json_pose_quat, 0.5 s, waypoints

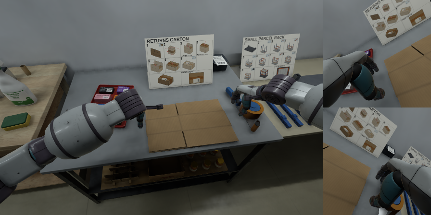R 657 -463 154, 1 0 -100, 100 -7 1, 63, tips 21 16 153, 30 100 155, 5 100 154. L 653 36 150, 0 0 -100, -99 -11 0, 63, tips 22 -16 153, 30 -100 155, 6 -100 154. Base. Head -8 49. Camera 175 -10 755, 66 -9 -75, -13 -99 0
{"right": {"position": [0.657, -0.463, 0.154], "rotation": [0.006, 0.733, 0.680, 0.004], "gripper": 0.063, "thumb": [0.021, 0.016, 0.153], "index": [0.030, 0.100, 0.155], "middle": [0.005, 0.100, 0.154]}, "left": {"position": [0.653, 0.036, 0.150], "rotation": [0.000, -0.744, 0.668, 0.001], "gripper": 0.063, "thumb": [0.022, -0.016, 0.153], "index": [0.030, -0.100, 0.155], "middle": [0.006, -0.100, 0.154]}, "base": [0.000, 0.000, 0.000], "head": [-0.131, 0.847]}

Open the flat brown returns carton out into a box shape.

{"right": {"position": [0.656, -0.462, 0.122]}, "left": {"position": [0.652, 0.034, 0.117], "rotation": [0.003, -0.744, 0.668, 0.000], "middle": [0.006, -0.099, 0.154]}}
